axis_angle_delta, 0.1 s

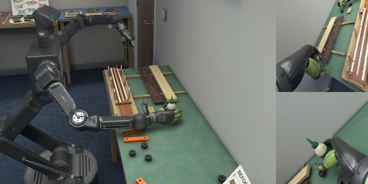R 683 -376 67, 57 81 -10, 82 -57 1, 66, tips 15 6 124, 21 87 125, 4 87 125, -12 88 121, -28 90 109. L 536 242 172, 0 0 -100, -76 65 0, 6, tips 17 -32 107, 18 -62 108, 7 -44 74, -10 -40 66, -21 -39 60. Base. Camera 276 -1684 916, 15 86 -48, 99 -17 0

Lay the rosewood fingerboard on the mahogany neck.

right position: -1.9 -2.7 0.9; rotation: 0.22 -0.63 0.74 0.7; gripper: 6.6; thumb: 0.0 0.0 0.0; index: 0.0 0.0 0.0; middle: 0.0 0.0 0.0; ring: 0.0 0.0 0.0; little: 0.0 0.0 0.0
left position: 0.0 0.0 0.0; gripper: 0.6; thumb: 0.0 -0.1 0.0; index: 0.0 0.0 0.0; middle: 0.0 0.0 0.0; ring: 0.0 0.0 -0.1; little: 0.0 0.0 0.0
base: 0.0 0.0 0.0
